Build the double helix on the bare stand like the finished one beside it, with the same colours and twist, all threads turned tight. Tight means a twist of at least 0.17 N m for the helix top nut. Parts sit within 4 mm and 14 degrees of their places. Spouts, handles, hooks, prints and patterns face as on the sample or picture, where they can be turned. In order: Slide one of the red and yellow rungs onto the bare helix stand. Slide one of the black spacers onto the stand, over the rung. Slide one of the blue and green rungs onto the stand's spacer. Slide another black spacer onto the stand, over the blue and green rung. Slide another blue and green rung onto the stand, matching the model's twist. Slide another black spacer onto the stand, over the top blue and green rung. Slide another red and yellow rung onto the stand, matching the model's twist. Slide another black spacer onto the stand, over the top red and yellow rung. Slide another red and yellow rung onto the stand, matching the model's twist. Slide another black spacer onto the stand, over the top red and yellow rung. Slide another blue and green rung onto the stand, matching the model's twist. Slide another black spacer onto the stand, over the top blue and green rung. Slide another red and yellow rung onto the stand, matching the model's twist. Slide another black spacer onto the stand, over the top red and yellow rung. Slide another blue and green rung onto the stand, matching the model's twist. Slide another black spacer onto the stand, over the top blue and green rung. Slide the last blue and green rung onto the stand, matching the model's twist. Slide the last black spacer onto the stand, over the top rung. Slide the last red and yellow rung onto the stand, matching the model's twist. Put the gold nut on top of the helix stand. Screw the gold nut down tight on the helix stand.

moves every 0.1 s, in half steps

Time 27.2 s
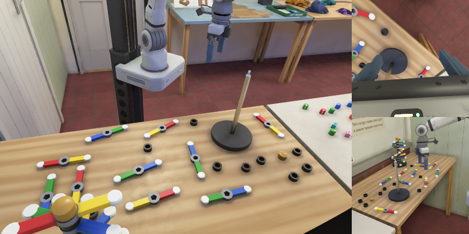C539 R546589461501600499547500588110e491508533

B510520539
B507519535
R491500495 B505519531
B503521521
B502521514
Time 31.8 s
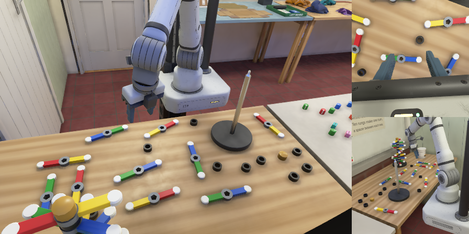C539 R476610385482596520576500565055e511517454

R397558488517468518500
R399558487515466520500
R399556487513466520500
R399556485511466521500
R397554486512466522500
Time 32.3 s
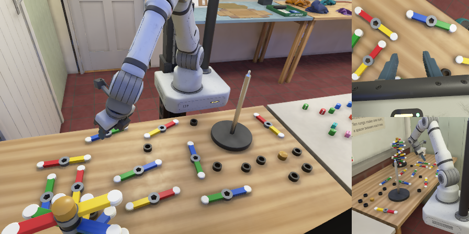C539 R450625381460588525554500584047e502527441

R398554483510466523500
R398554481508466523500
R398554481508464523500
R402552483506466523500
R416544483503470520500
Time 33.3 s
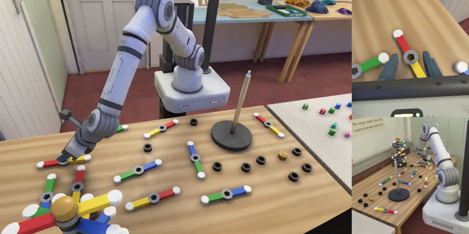C539 R414644375430571511516501599047e488541430

hold
R490522500
R480544501
R478550501
R484538502498500500485
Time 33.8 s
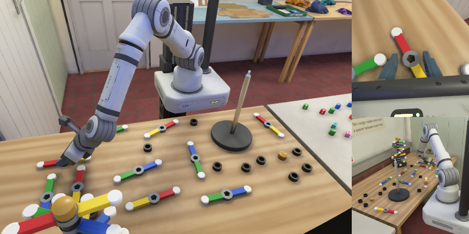C539 R412650375430571511516501599047e485546427

R492520503
R496512503
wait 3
R500502500500500500497
R500502500500500500497
R500502500500500500497
R500502500500500500497
R500498500500500500495
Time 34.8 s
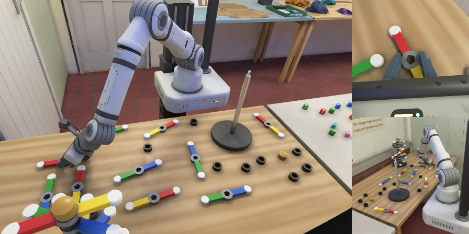C539 R410654375430571510516502599035e484548426

R509478503
R521454507
R549436517500498500500
R575434527500496500500
R590438531502496500500
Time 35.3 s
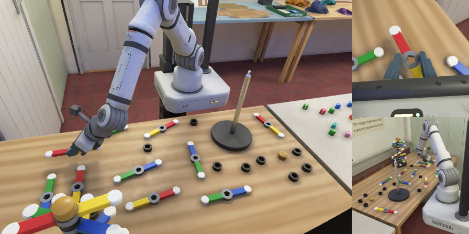C539 R419643379430571509514502599035e491537432

R592440532502496500500
R592444532500496500500
R594444534500496500500
R596446534502496500500
R596446532502496500500
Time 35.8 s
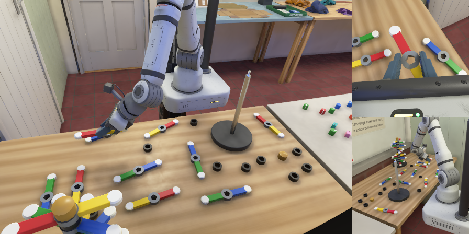C539 R446627388429570506509501600035e506522446

R596448532500496498500
R596448534500496498500
R596448534
R596448532502498500500
R598448531502496500500
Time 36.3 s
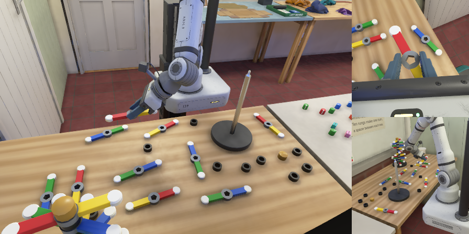C539 R471613396429570503506502600035e519513463

R598448533
R596448534500498500500
R596448532500498500500
R598448531502496500500
R598448531
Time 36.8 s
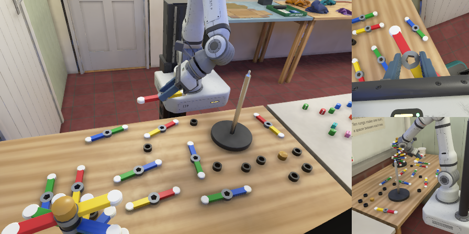C539 R494601404429570501503502600035e526508479

R598448531
R598450529500498498500
R598450531
R598448531
R600448531
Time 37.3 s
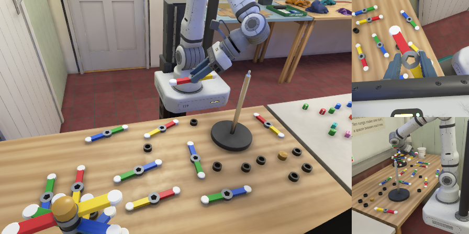C539 R522587414430571499501502600035e527507489

R600450529502500502500
R600452529
R602454529
R604456530
R606460530
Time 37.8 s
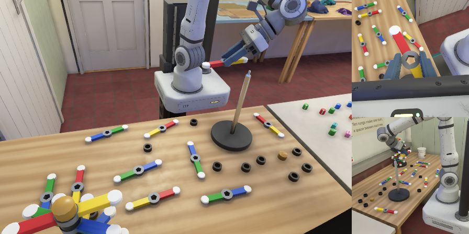C539 R547575422429571500501501600035e530507489

R608470528
R607484524500498498500
R592504516
R570518509502498498500
R541516504502498498500
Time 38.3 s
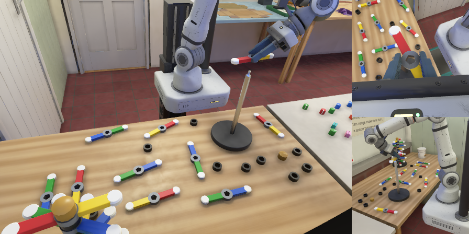C539 R570574426430571499499501600035e541509483

hold
hold
hold
R491504481
R480506463500498502500
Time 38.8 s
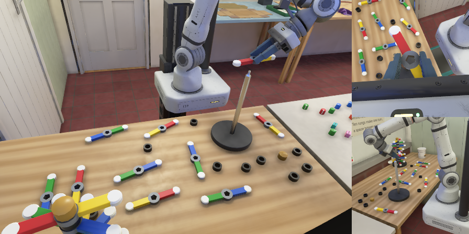C539 R569575424430572498499501600035e542509482

R473508454
R475508457
R481510471500498500500
R489512483
R495520493
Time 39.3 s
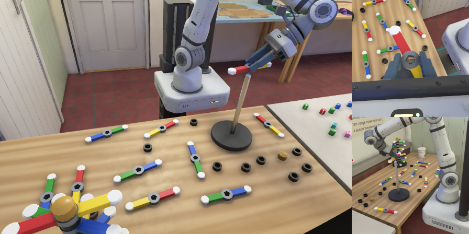C539 R565578416430571498497501600035e542510479

R500526498
R500530500
R500532502
R500544502
R500560500
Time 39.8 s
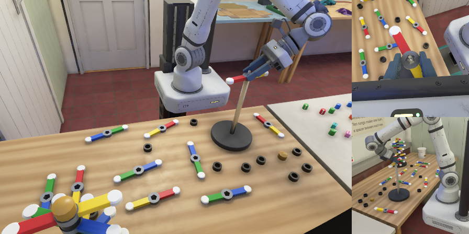C539 R565586416430571497497501600035e544511477

R500580500
R500594500
R500600500
R500600500
R500600500
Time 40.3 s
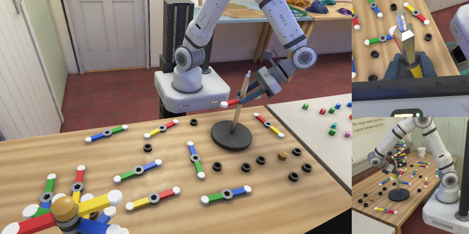C539 R565612416429571498497501600035e552515469

R500600500
R500600500
R500600500
R500598500
R500596500
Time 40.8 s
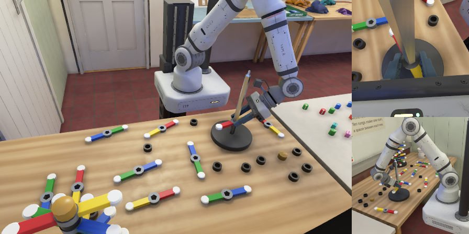C539 R565638416429571498497500600035e564524458

R500578500
R500556500
R500530500
R500514500498500498510
R500504500498500500508
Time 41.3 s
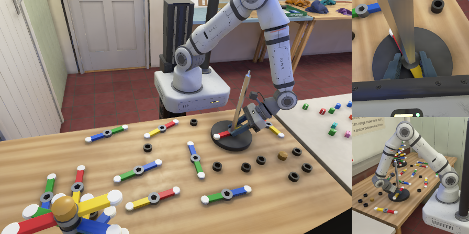C539 R565649416430571497497502600035e570530452

R500502500500500500500
hold
hold
hold
R518480501500500500504
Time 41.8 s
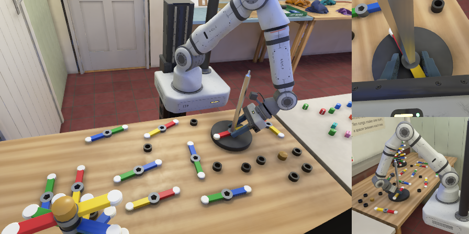C539 R565649416430571497497501600043e570530452

R542462498
R566454482500506498500
R579460459501510496500
R574476432501506494500
R563492413501502492500
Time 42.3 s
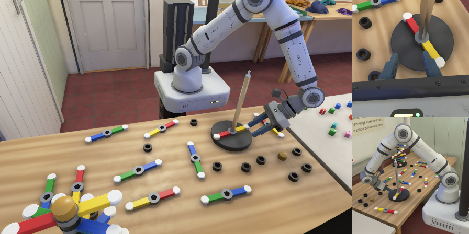C539 R583640405432573501502501600047e573532452

R550508403499498494500
R537518399500498500500
R525524411499500506500
R516522433500502510500
R506514463
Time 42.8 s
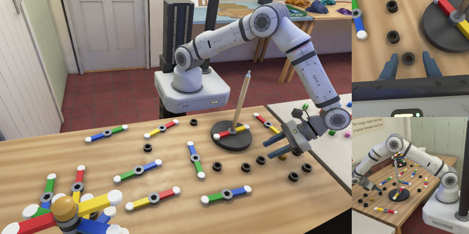C539 R590644385431572501502500600047e579547439

hold
hold
hold
R492524501
R482546501
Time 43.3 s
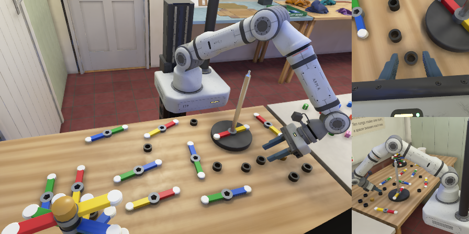C539 R590647384430571501502501600047e580550437

R480550501
R484538500500500500482
R490524502
R496512501
hold
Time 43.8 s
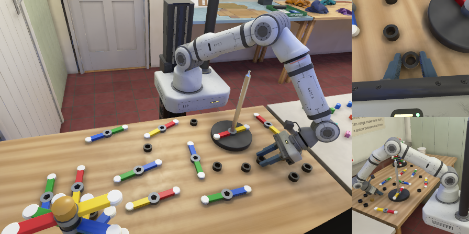C539 R587655383430571501502501600035e581553435

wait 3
R500500500500500500496
hold
hold
R498472502500500500505
R499442504
R500412512500498498500
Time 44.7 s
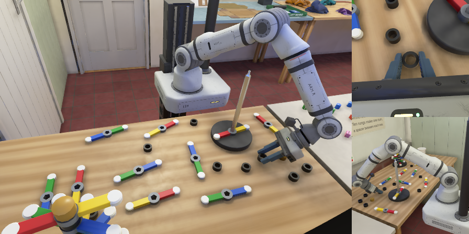C539 R587649384430571501502501600031e579550436

R501398520499498496500
R501390530499496496500
R500392538501496496500
R501396542501496496500
R499398547501496496500
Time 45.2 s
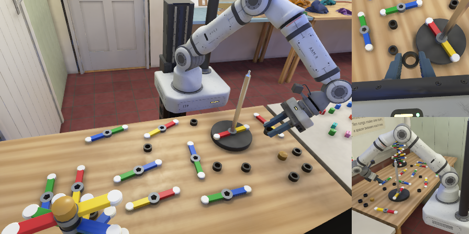C539 R587622392433574498498501600031e570532449

R496400551499496496500
R494400554499496496500
R492400554501496496500
R486402553
R478402554500502502500
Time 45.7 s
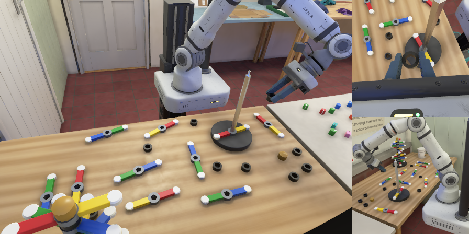C539 R585596406436577496495501600031e558518466

R468404552499504508500
R448414544500508512500
R429430537500508514500
R424458522502502510500
R433484510501496504500
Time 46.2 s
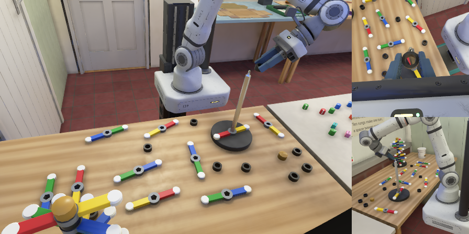C539 R570577416430571498499501600031e546511477

R460498500
hold
hold
R502500500
hold
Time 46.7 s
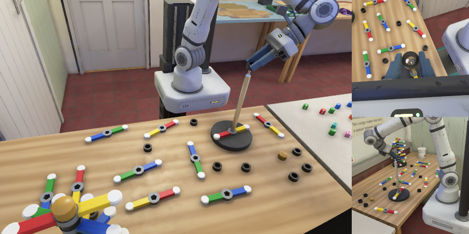C539 R565577416430571497497501600031e542510479

R498506498
R497512496
R498520498
R500526500
R500530500
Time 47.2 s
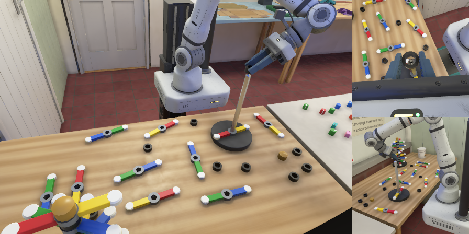C539 R565581416430571497497501600031e543510478

R500532500
R500544500
R500562500
R500588500
R500606500
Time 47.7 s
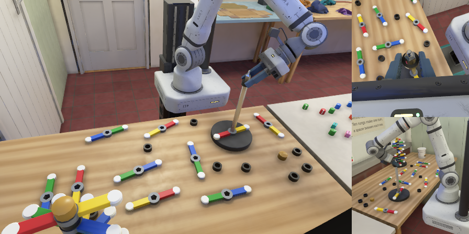C539 R565595416429571497497501600031e547512474

R500616500
R502616500
R502616500
R500618500
R500618500
